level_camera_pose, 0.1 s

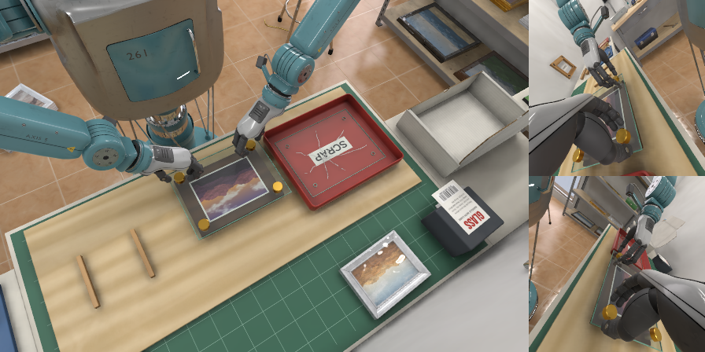R -153 701 344, -1 100 0, 97 1 25, 34, tips 15 22 124, 24 71 125, 6 71 125. L 10 701 440, 0 100 0, 66 0 75, 34, tips 15 -22 124, 24 -71 125, 6 -72 125. Base. Camera 768, 6 89 45, 100 -6 0
R462675336499600500597501525034t500500500i500500500m500500500 L503675360500600500566500575034t500500500i500500500m500500500 B500500500

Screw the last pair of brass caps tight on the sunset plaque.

R462675336500600499594500534034 L502675360500600501559499581034m500499500
